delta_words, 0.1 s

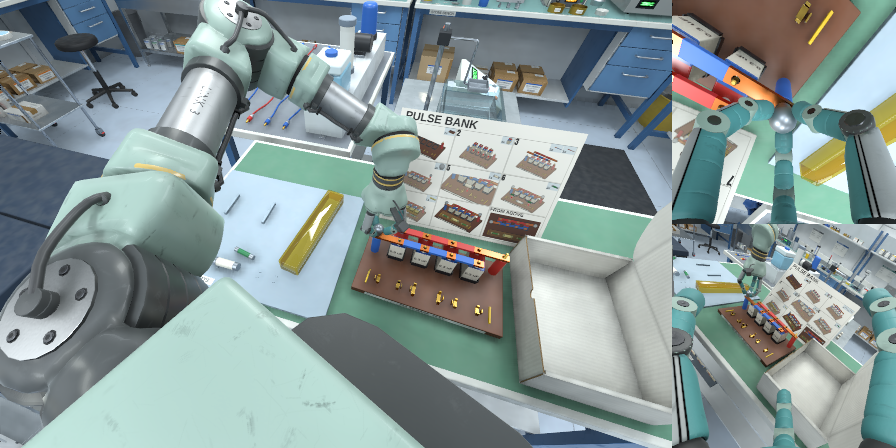R 374 303 -49, -33 12 94, 94 11 32, 142, tips 0 -82 147, 71 41 147, -71 41 147. L 100 524 409, 0 100 0, -72 0 -70, 20, tips 0 17 146, 16 -9 146, -16 -10 146. Base. Head 39 51. Camera 635, 0 78 63, 100 0 0

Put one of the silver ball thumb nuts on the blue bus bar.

R right 0 tipaway 0 L down 1 away 1 ccw 12 open 1t500501500i501499500m499499500 B500500500
